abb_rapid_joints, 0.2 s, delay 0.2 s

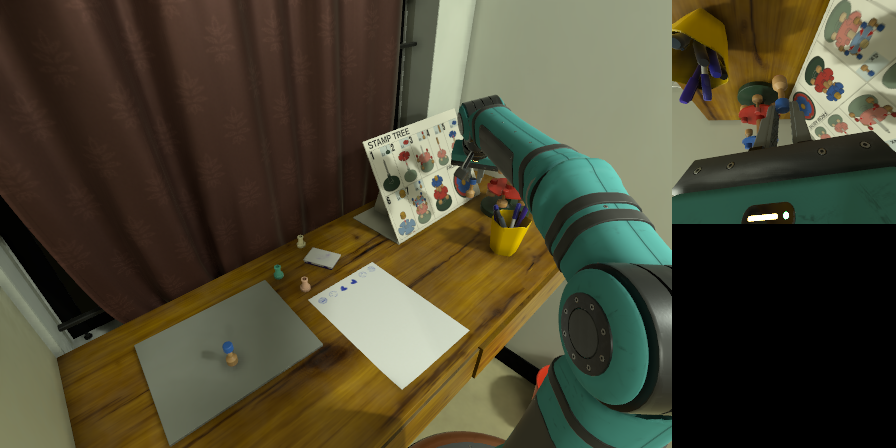R joints 56 -10 103 -13 57 26, 363 -526 181, 11 -51 -85, 98 21 0, 17. Camera 119 359 617, 52 -64 -56, -79 -61 -4
MoveAbsJ [56.0,-9.7,103.4,-13.4,57.2,26.5], vmax, fine, tool0;
g_MoveTo 17.1;

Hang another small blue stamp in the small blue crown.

MoveAbsJ [64.5,-2.6,95.9,-14.0,57.7,27.0], vmax, fine, tool0;
g_MoveTo 0.1;
